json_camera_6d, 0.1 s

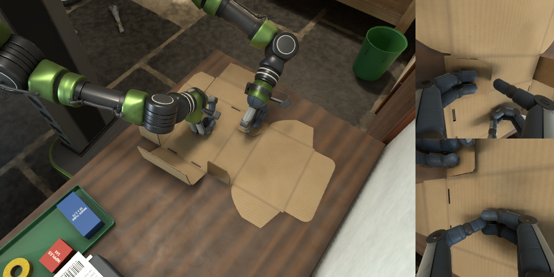R 11 -49 890, 40 32 86, -41 90 -15, 0, tips 0 -7 127, 12 3 130, -12 2 125. L 120 -27 867, -18 81 56, -50 42 -76, 24, tips 0 22 130, 12 -20 130, -12 -18 129. Base. Camera 745, 1 -52 -86
{"right": {"position": [0.011, -0.049, 0.890], "rotation": [0.819, 0.290, -0.495, -0.408, 0.901, -0.147], "gripper": 0.000, "thumb": [0.000, -0.007, 0.127], "index": [0.012, 0.003, 0.130], "middle": [-0.012, 0.002, 0.125]}, "left": {"position": [0.120, -0.027, 0.867], "rotation": [0.850, 0.413, -0.326, -0.496, 0.419, -0.761], "gripper": 0.024, "thumb": [0.000, 0.022, 0.130], "index": [0.012, -0.020, 0.130], "middle": [-0.012, -0.018, 0.129]}, "base": [0.000, 0.000, 0.000]}

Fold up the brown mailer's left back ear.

{"right": {"position": [0.009, -0.045, 0.902], "rotation": [0.818, 0.295, -0.493, -0.405, 0.905, -0.129], "gripper": 0.000, "thumb": [0.000, -0.007, 0.128], "index": [0.012, 0.003, 0.130], "middle": [-0.012, 0.009, 0.131]}, "left": {"position": [0.118, -0.024, 0.871], "rotation": [0.848, 0.416, -0.330, -0.496, 0.399, -0.771], "gripper": 0.027, "thumb": [0.000, 0.023, 0.129], "index": [0.012, -0.021, 0.131], "middle": [-0.012, -0.024, 0.132]}, "base": [0.000, 0.000, 0.000]}
